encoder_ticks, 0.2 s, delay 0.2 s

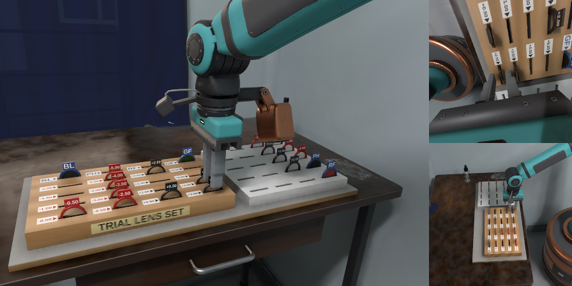R joints -11 -5 121 0 65 100, 559 94 70, 0 0 -100, 100 1 0, 22. Camera 68 317 338, 85 -39 -35, -40 -92 4
1926,1986,3419,2047,2785,3186,22

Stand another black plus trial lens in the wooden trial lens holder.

1948,1975,3393,2048,2821,3164,22
